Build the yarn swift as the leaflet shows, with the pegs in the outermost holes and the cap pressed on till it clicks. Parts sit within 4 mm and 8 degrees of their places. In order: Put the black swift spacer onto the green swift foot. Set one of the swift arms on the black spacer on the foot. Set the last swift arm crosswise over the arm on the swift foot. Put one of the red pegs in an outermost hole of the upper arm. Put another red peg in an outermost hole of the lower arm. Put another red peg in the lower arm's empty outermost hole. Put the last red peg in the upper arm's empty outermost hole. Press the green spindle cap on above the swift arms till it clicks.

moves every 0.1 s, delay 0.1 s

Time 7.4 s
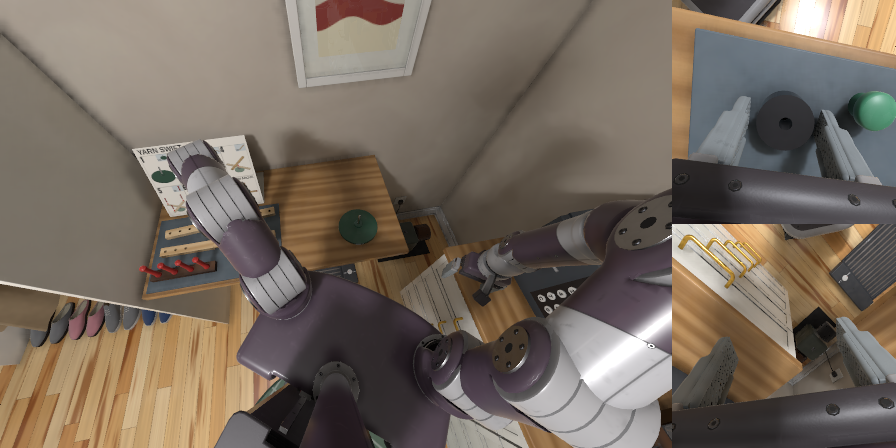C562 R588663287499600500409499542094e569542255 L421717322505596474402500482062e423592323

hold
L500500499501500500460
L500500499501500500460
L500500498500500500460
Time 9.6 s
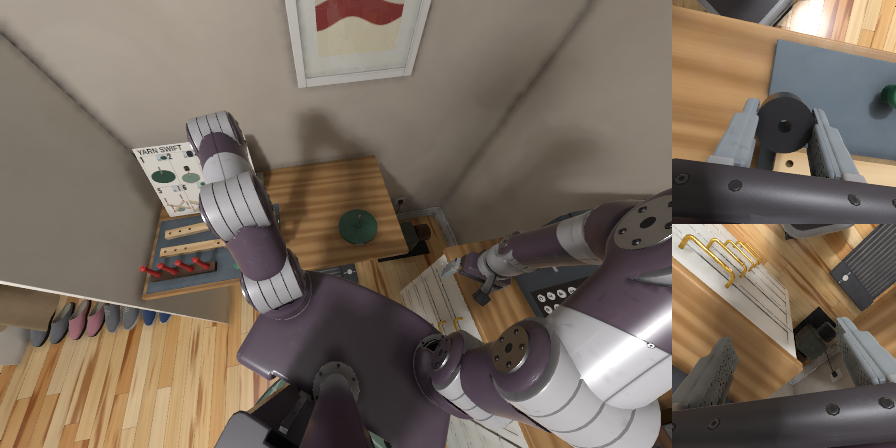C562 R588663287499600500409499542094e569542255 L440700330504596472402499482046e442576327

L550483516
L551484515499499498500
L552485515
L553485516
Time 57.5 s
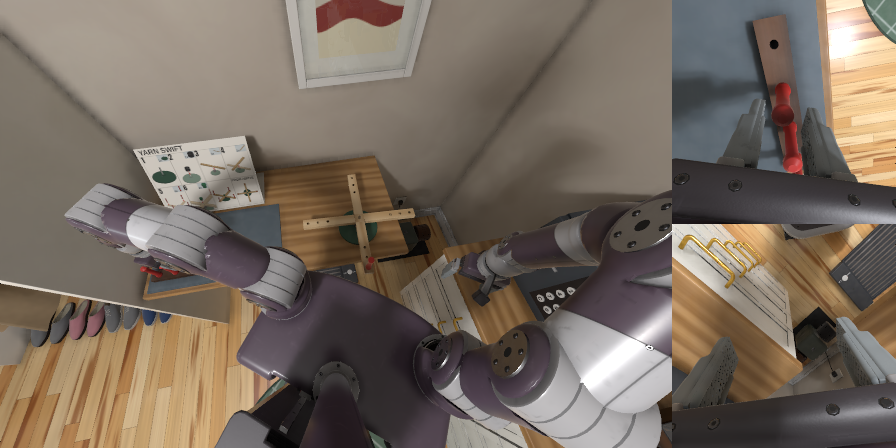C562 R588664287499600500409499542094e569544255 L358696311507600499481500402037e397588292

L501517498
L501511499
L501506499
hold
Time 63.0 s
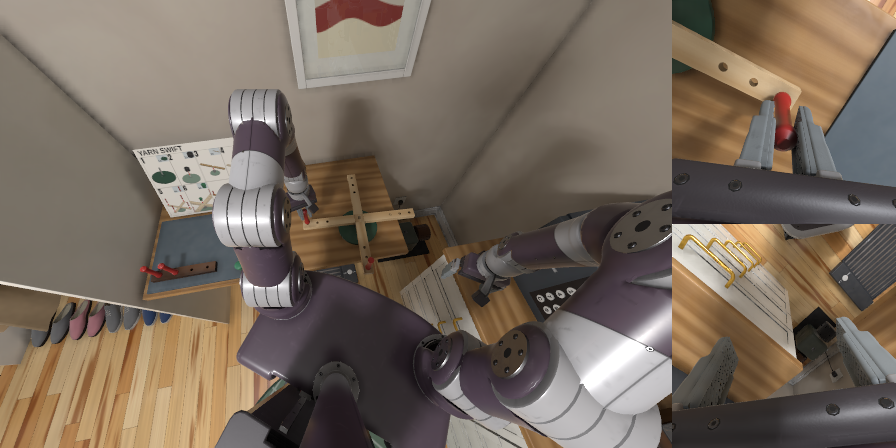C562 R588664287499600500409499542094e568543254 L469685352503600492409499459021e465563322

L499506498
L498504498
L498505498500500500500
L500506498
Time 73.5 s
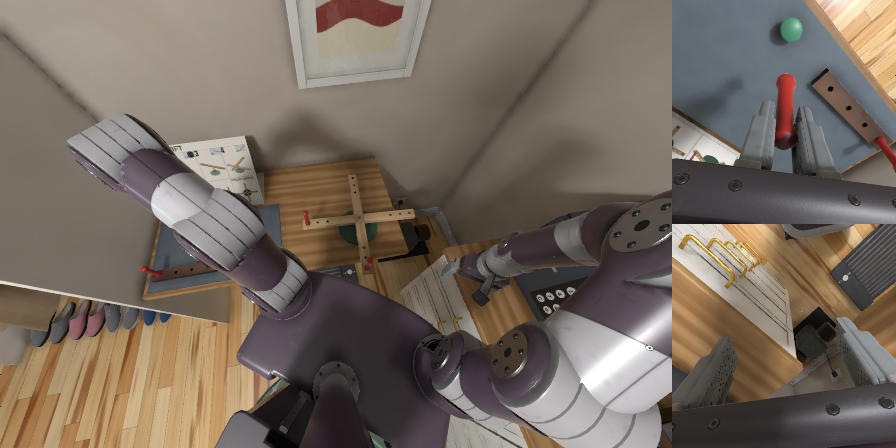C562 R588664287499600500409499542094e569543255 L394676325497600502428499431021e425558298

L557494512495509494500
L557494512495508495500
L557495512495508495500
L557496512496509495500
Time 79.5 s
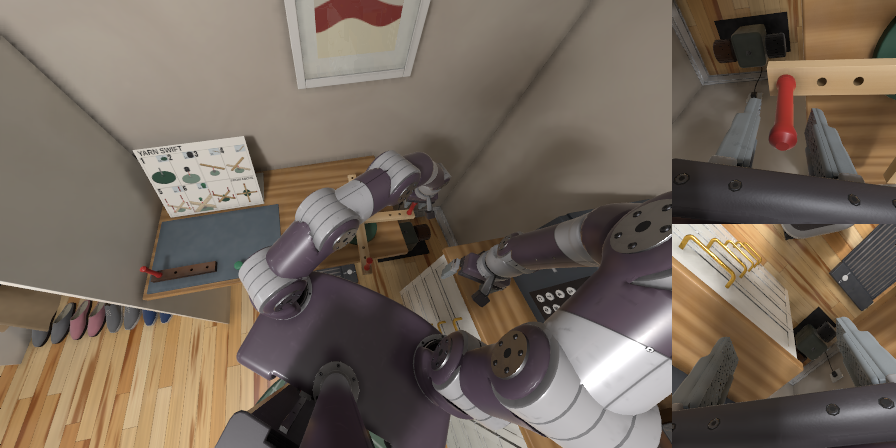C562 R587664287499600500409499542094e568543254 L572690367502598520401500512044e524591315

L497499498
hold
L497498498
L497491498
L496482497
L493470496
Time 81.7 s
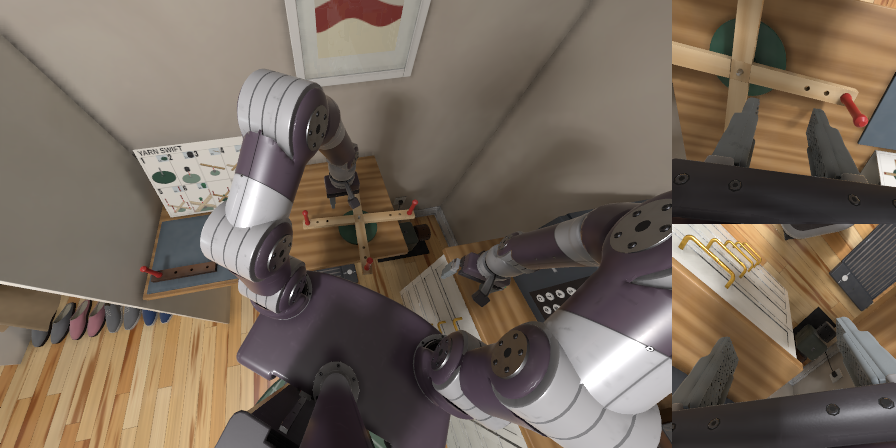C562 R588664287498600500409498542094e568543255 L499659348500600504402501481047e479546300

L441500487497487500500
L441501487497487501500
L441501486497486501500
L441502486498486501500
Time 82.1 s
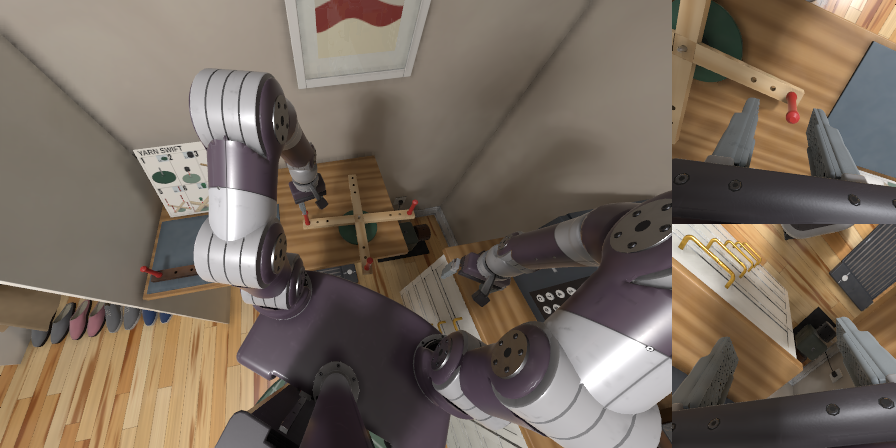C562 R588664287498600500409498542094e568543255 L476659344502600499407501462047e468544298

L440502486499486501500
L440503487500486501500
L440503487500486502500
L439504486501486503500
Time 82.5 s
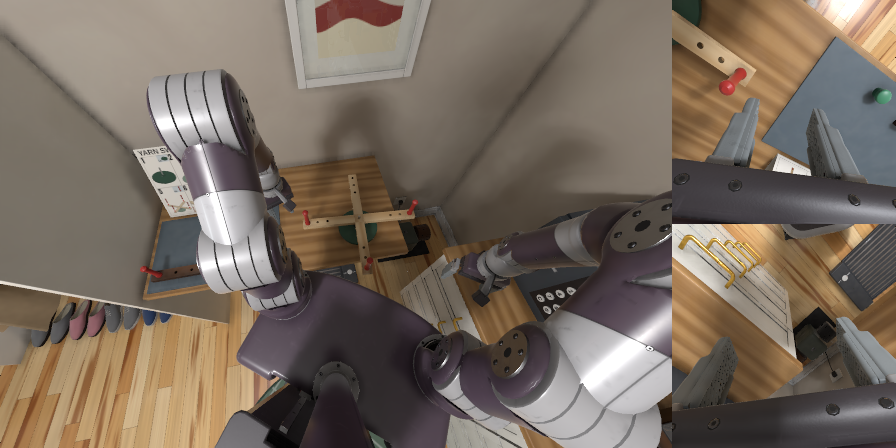C562 R588664287499600500409498542094e569543255 L452660339503600499417502444047e458544296

L440505486501486503500
L440505487502486503500
L440505486502486504500
L440506485502486505500
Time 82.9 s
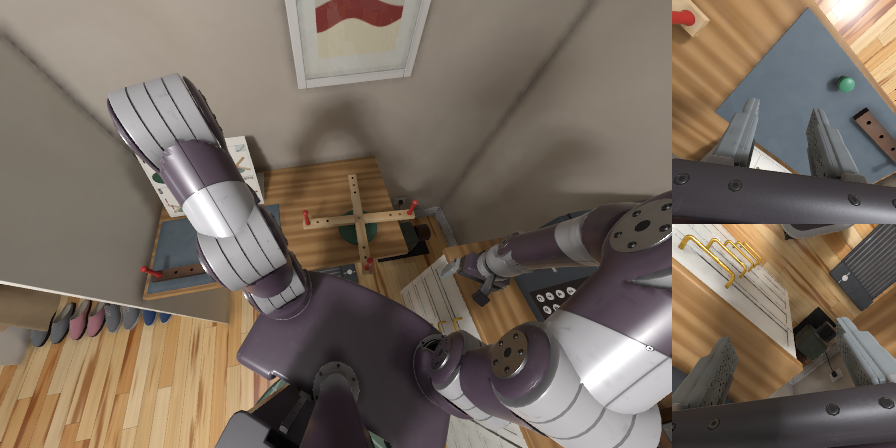C562 R588664287499600500409498542094e569543255 L428661334501600501430501429047e447546295

L441507485502487505500
L441507485502487505500
L441508484502487506500
L442509483502487506500
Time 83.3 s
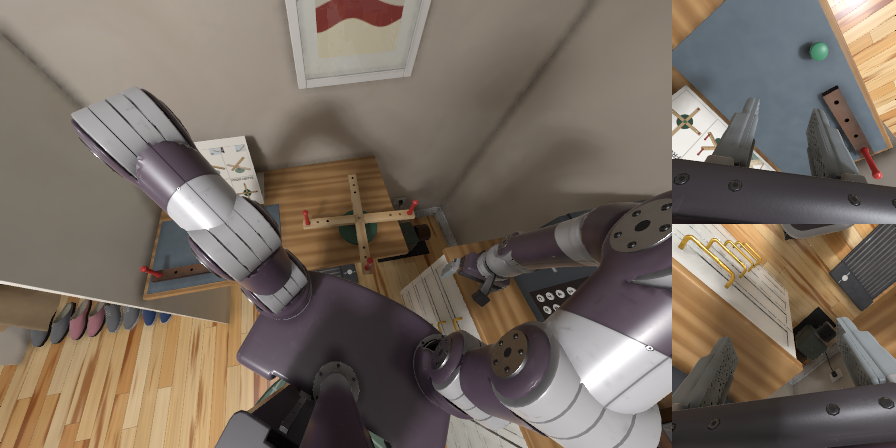C562 R588664287499600500409499542094e569543255 L404663329495600504445501416047e436550294

L442509482503487506500
L441510482503487507500
L442511481502487507500
L443512481501487506500
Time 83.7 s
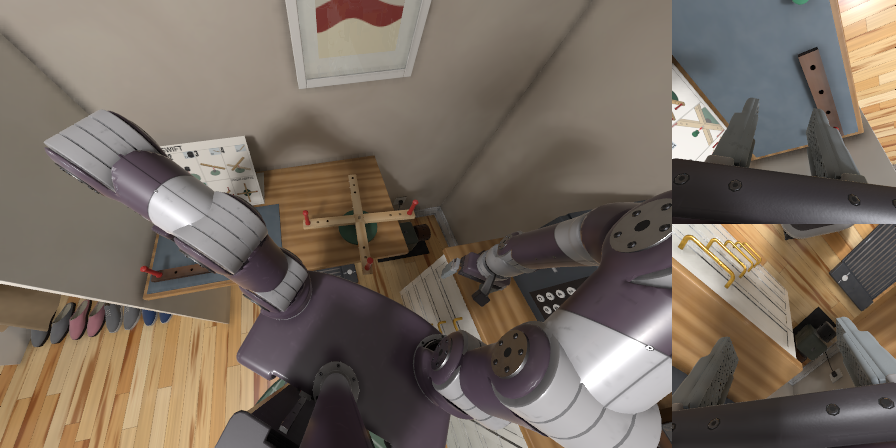C562 R588664287499600500409499542094e569543255 L380667323486599507462501408047e424556292

L443513480501488506500
L444515479501489505500
L446517478501489505500
L448520478500489505500
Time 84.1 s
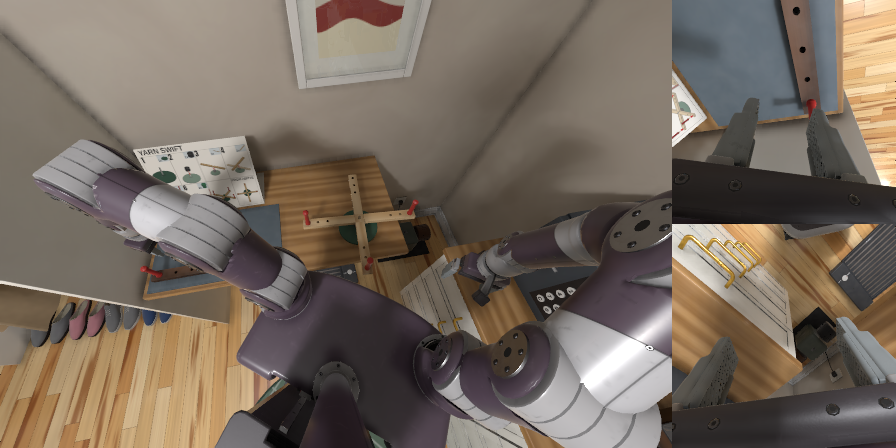C562 R588664287499600500409499542094e569543255 L356673316478597505479501402047e411566290

L449523478500490504500
L457526481500493503500
L466527484500496502500
L478524490
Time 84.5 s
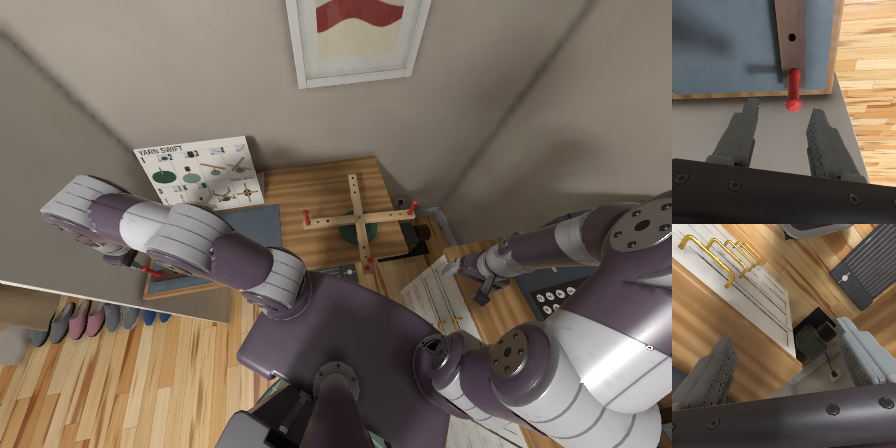C562 R588664287499600500409499542094e569543255 L336682308474596503492500400047e399580288

L488519494
L495510497
L498504498
hold
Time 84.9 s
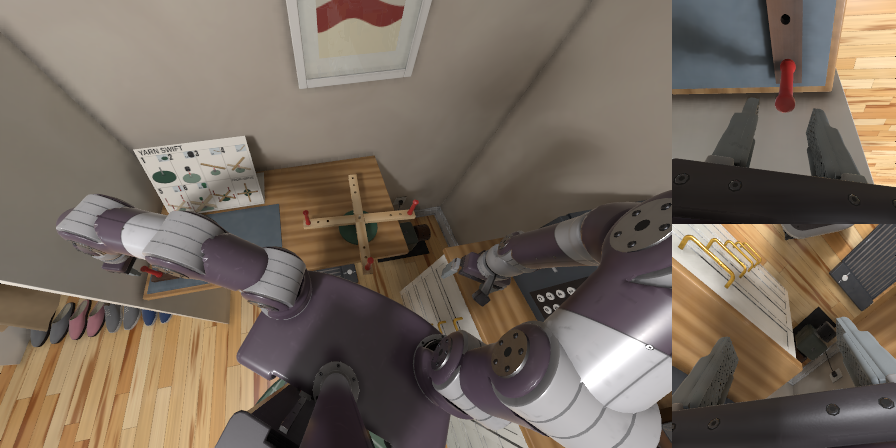C562 R588664287499600500409499542094e569544255 L330689306473596502493500400047e395589287

hold
L498506498500500500496
L497512498500500500490
L495518498
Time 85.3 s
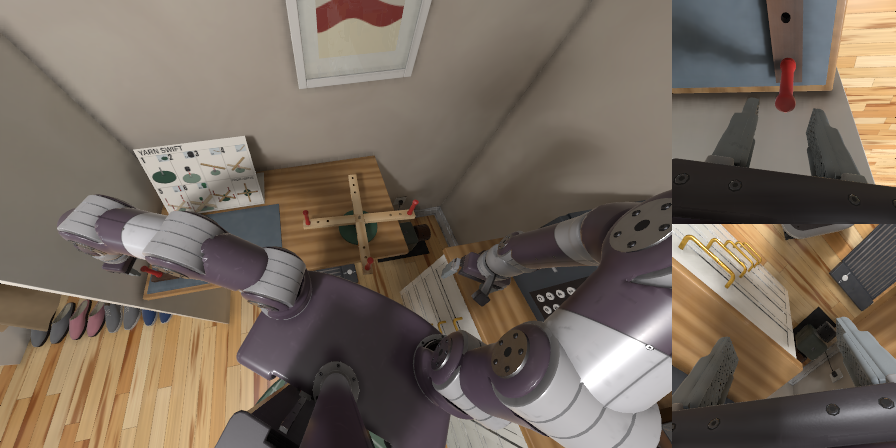C562 R588664287499600500409499542094e569544255 L330689306472596502493500400047e395590287

L494520498
L494522498
L494521498
L495517499
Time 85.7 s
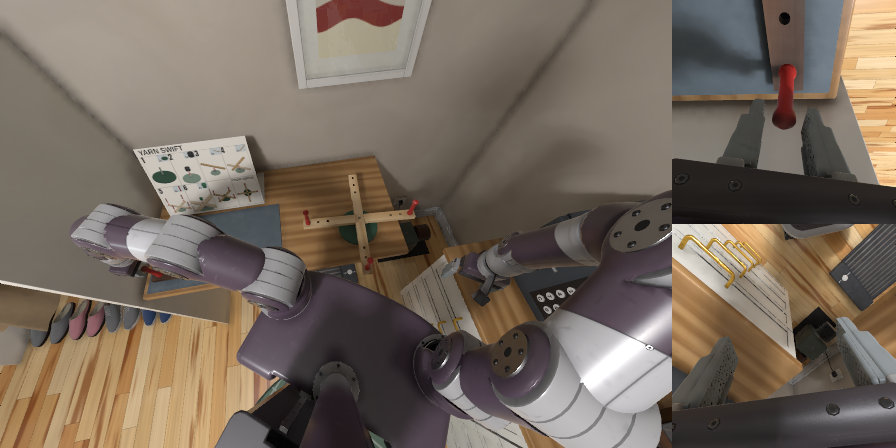C562 R588664287499600500409499542094e569544255 L328698306473596502493500400037e393598287

L496512499
L497506499
hold
hold
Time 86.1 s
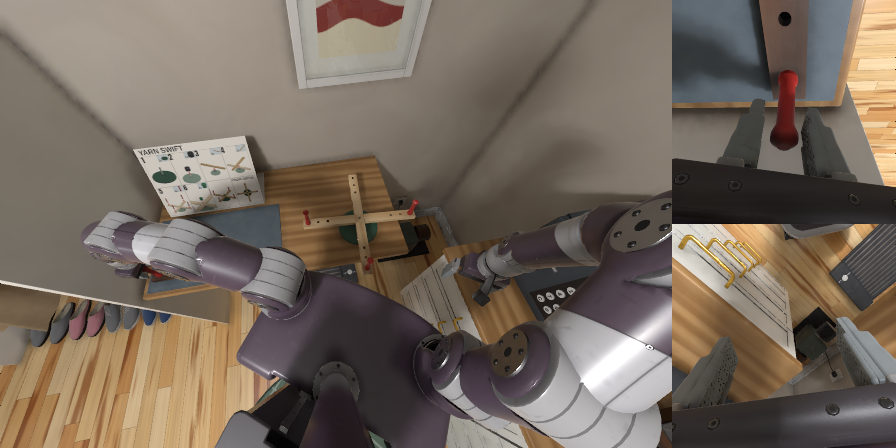C562 R588664287499600500409499542094e569544255 L326703306472596502493500400037e392604287

L500501498500500500463
hold
hold
hold
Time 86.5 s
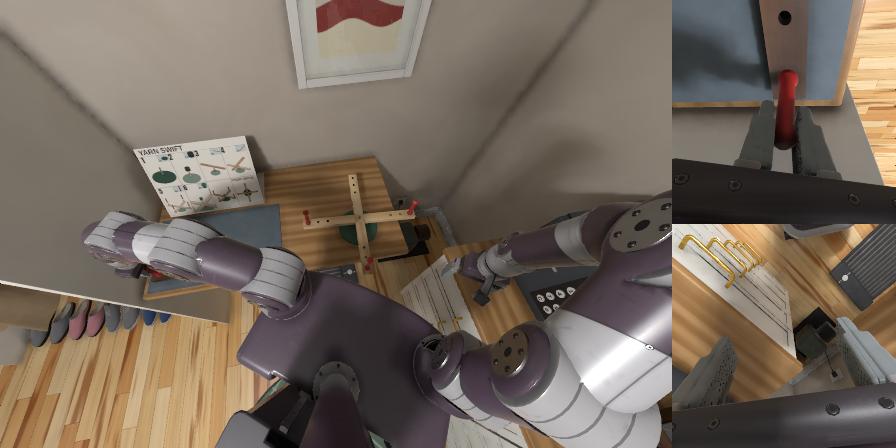C562 R588664287499600500409499542094e569544255 L326703306472596502493500400021e392603287

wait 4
L500501497
hold
hold
hold
L500494498
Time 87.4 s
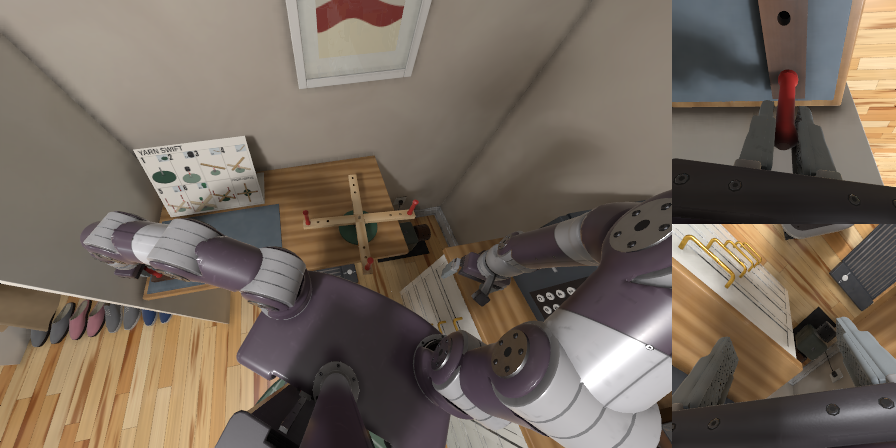C562 R588664287499600500409499542094e569544255 L326703306472596502493500400021e392603287

L501485498
L503476501500502500500
L509472505500505499500
L522472513500509498500
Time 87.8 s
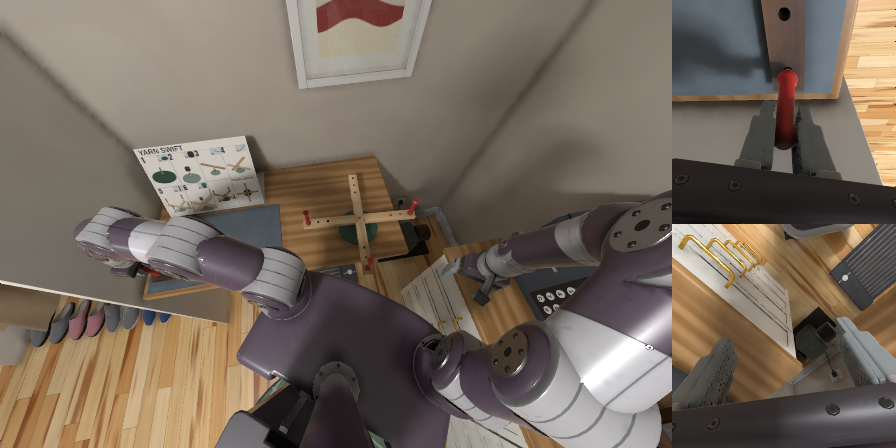C562 R588664287499600500409499542094e569544255 L327698306472596502492500400021e393598287

L534475521500513497500
L543481526499515497500
L548486528499515495500
L550489528499516494500
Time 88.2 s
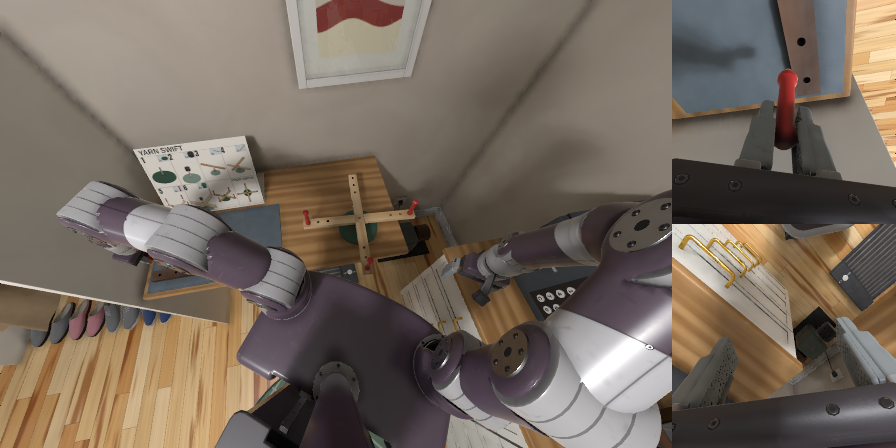C562 R588664287499600500409499542094e569544255 L340687315474596506476499403021e400583291

L550491528499516494500
L551492528498517493500
L551494528497518493500
L552494528497518493500
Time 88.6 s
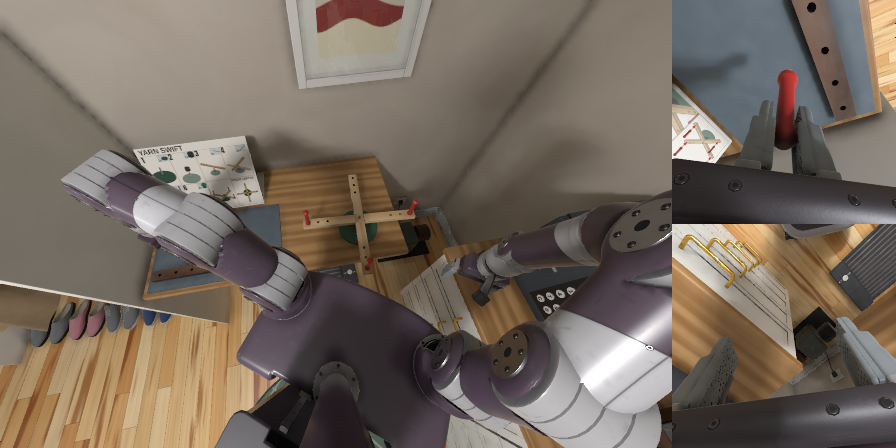C562 R588664287499600500409499542094e569543255 L358683325482598508457499410021e409573297

L552494527497518493500
L552494527496518494500
L552495526496519494500
L552495526496519495500
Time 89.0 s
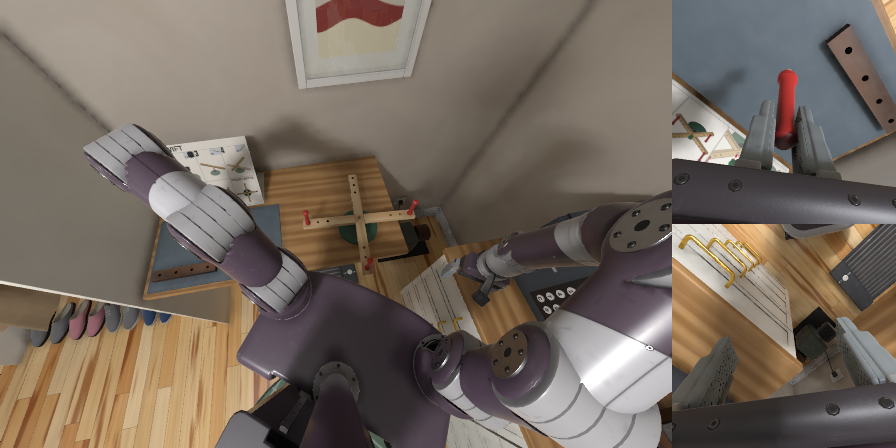C562 R588664287499600500409499542094e569543255 L382680339493600505433499426021e419567305

L551494526497519496500
L551494526498519497500
L550495526498519497500
L551495527498520498500
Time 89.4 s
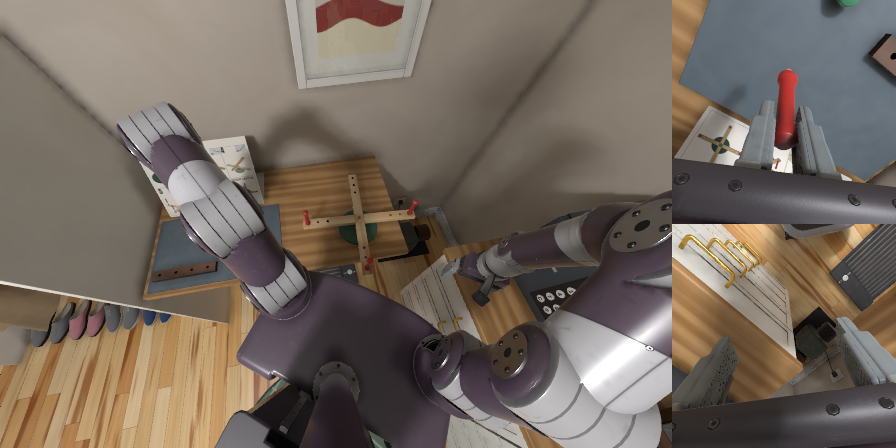C562 R588664287499600500409499542094e569543255 L404677351498600501415499448021e430563312

L551494527500520498500
L551494527501520499500
L551495527502520499500
L551495527503519499500
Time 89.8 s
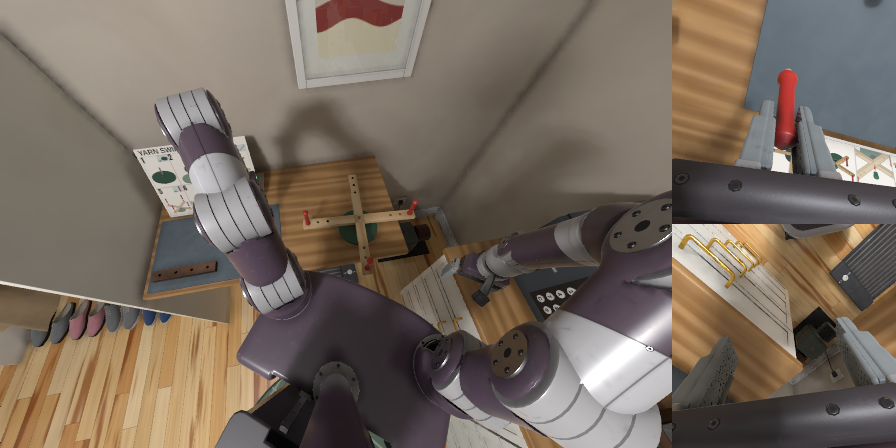C562 R588664287499600500409499542094e569543255 L425675363499600499403499474021e442562318

L551495527504519499500
L551495527505519499500
L552496527506519498500
L553496528507519498500
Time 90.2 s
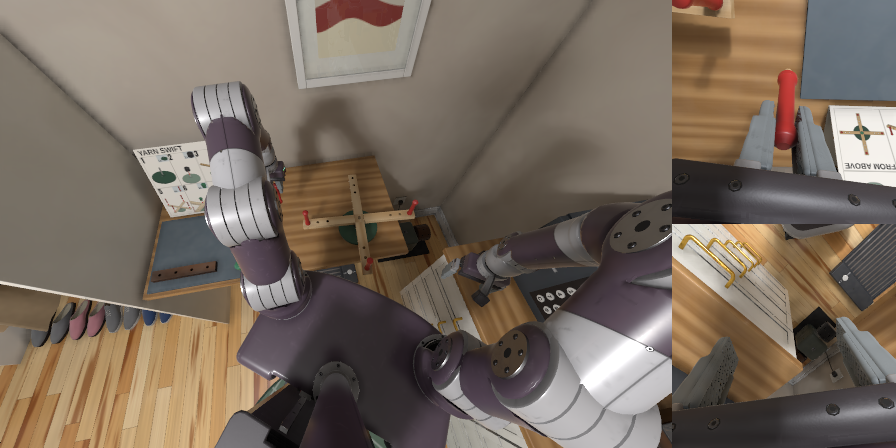C562 R588664287499600500409499542094e568543254 L446673374500600503400500502021e454561322

L552496528507519498500
L552496528507518497500
L552497527507518497500
L553498527507518496500
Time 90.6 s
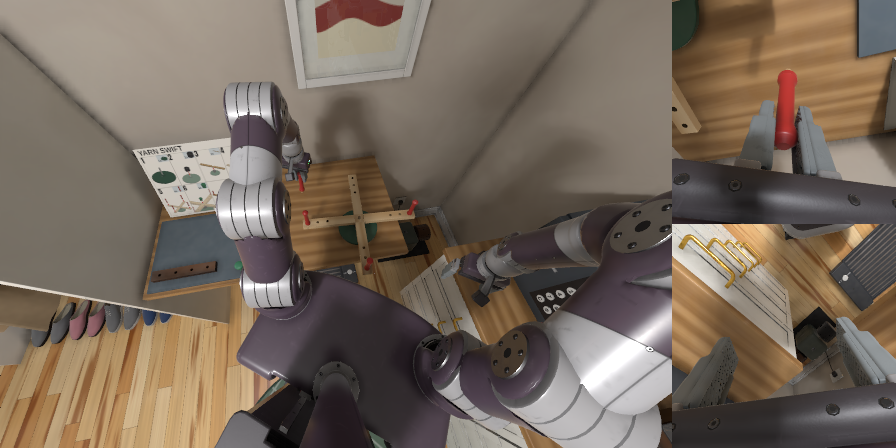C562 R588664287499600500409499542094e568543254 L468671387504599512404500529021e464563325

L553499527507518496500
L553501527506517496500
L553503526505516496500
L552505525504516496500
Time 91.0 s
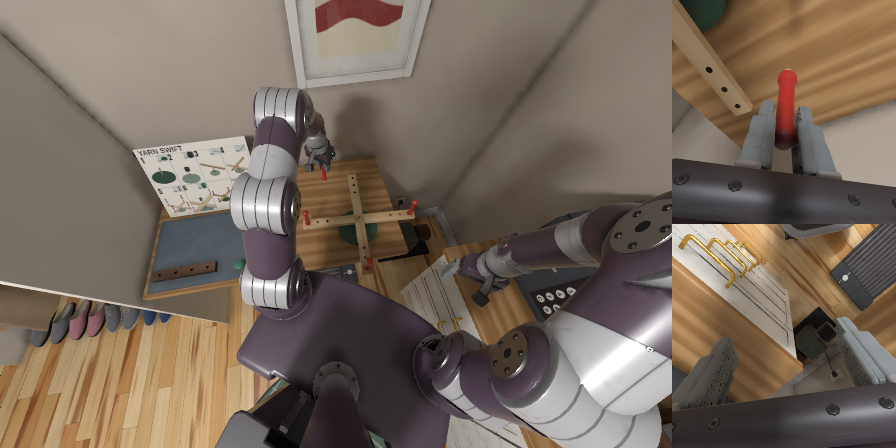C562 R588664287499600500409499542094e568543254 L490671399512598518414501552021e473568330

L551509523504515496500
L544515519503513497500
L534520514503511498500
L520520507502508498500
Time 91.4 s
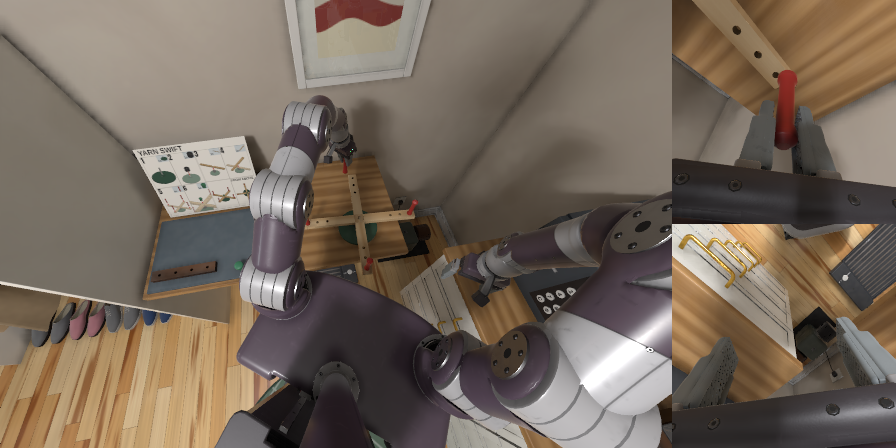C562 R588664287499600500409499542094e568543254 L511675410519596518427502569021e482580337

L508517501501505499500
L502510498501502499500
hold
hold
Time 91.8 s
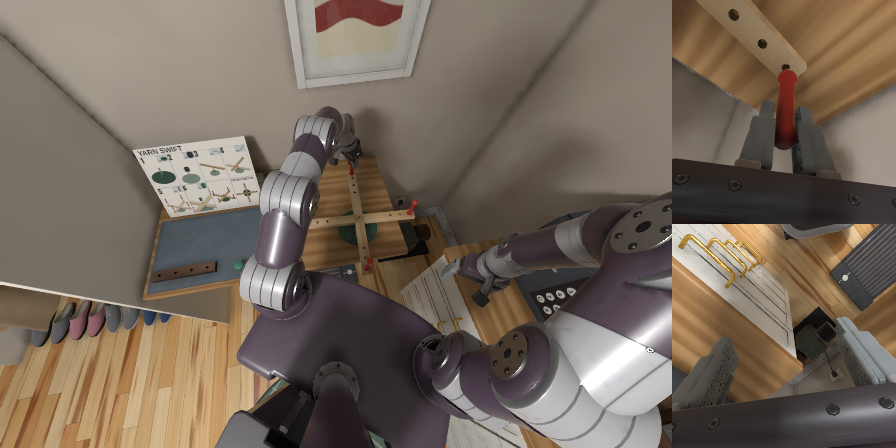C562 R588664286499600500409499542094e568543254 L516682412522596517433502574021e485588340

L499499496
hold
L500501496
L502503496501500500500
L502505496
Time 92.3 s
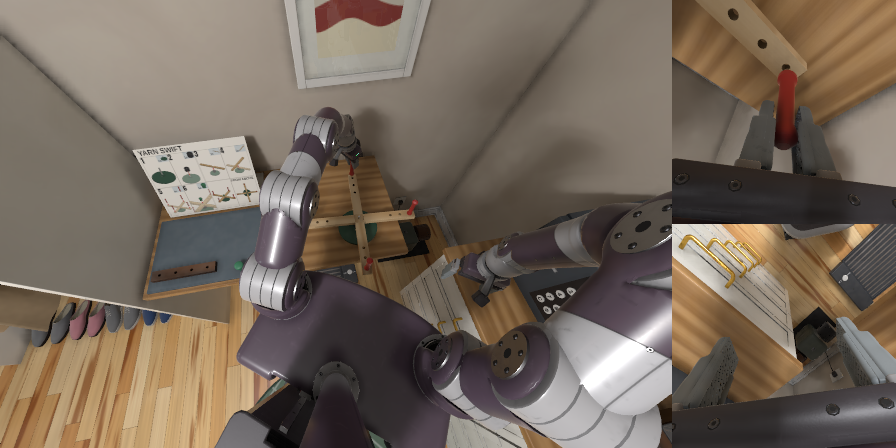C562 R588664287499600500409499542094e568543254 L516682412522596518433502574021e485588340

L502505496501500500500
L501506495
L500508495
L499507496
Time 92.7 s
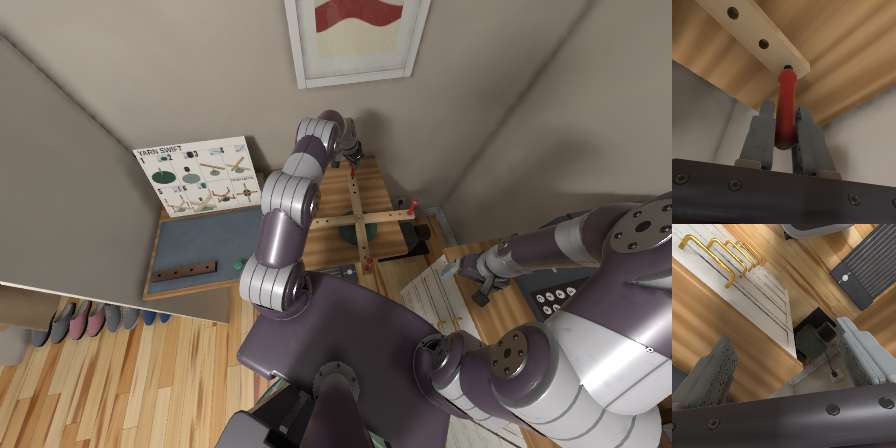C562 R588664287499600500409499542094e568543254 L517685412521596519433500574021e486590340

L499504498
L499503497
L499504495
L499505495
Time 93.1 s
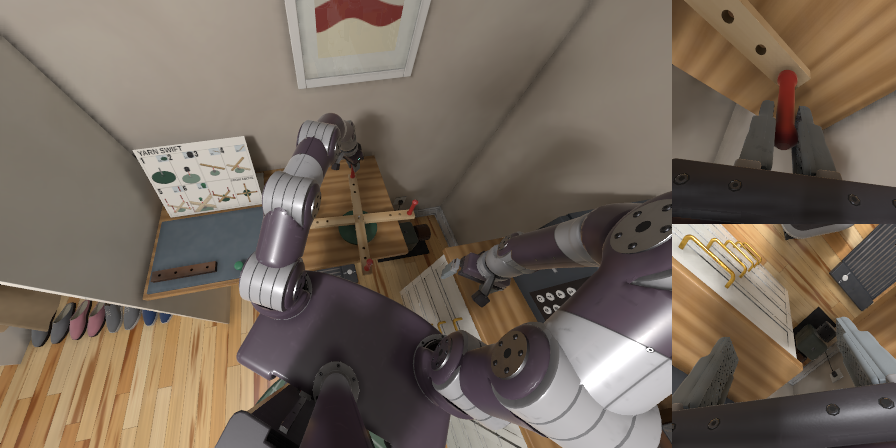C562 R588664287499600500409499542094e568543254 L518687413521596519433500574021e486592340

L499505495
L499503496
hold
hold
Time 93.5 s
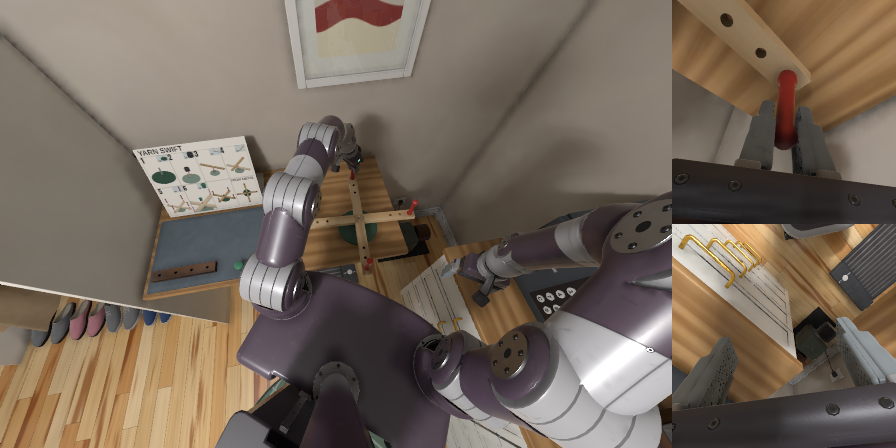C562 R588664287499600500409499542094e568543254 L517690412521596519433500574021e486593341

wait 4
L499498497
hold
L499499496
hold
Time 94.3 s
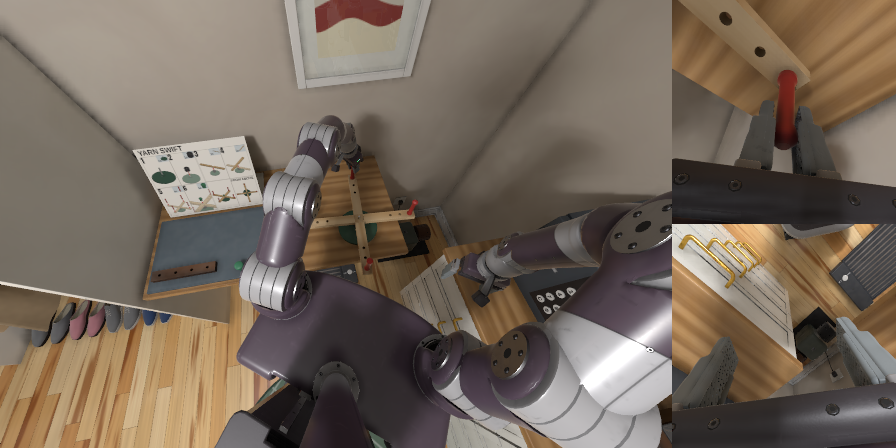C562 R588664287499600500409499542094e568543254 L517689413521596519433500574021e486593341

L500499496500501500523
hold
hold
hold
